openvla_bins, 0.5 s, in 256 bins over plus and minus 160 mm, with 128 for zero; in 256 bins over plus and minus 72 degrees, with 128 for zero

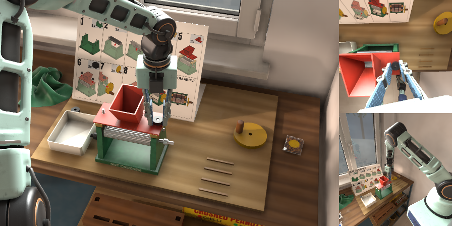R -31 11 1093, -1 72 70, 100 2 -1, 25. Base. Camera 948, 0 -72 -70

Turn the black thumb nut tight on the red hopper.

128 127 128 127 169 167 65 128 128 128
